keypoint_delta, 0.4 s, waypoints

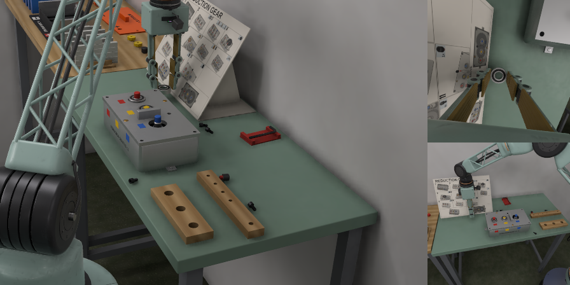R -110 807 1932, 0 100 0, -90 0 -43, 46. Base. Camera 869, 2 46 89, 100 -5 0

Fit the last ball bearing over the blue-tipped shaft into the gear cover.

R501433451490500495507500503 B500500500
